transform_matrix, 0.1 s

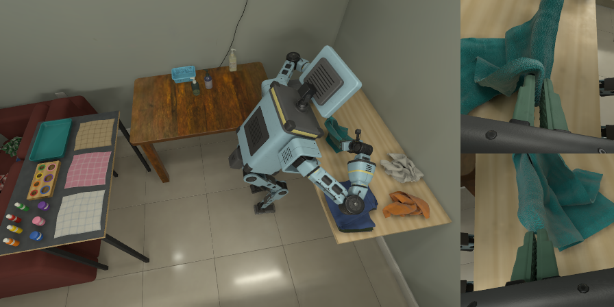R 403 -110 981, 2 75 -66, 100 -1 2, 3. L 403 108 978, 0 -74 -67, -100 0 0, 8. Base. Camera -370 -883 2207, 5 55 -83, 99 -15 -4
right matrix: -0.007 1.000 0.017 0.403 0.664 -0.008 0.748 -0.110 0.748 0.016 -0.664 0.981; gripper: 0.003
left matrix: 0.001 -1.000 -0.001 0.403 -0.671 0.000 -0.742 0.108 0.742 0.001 -0.671 0.978; gripper: 0.008
base: 0.000 0.000 0.000

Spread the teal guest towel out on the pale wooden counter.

right matrix: -0.008 1.000 0.019 0.396 0.667 -0.009 0.745 -0.110 0.745 0.019 -0.667 0.961; gripper: 0.000
left matrix: 0.001 -1.000 -0.001 0.396 -0.671 0.000 -0.742 0.108 0.742 0.001 -0.671 0.958; gripper: 0.007
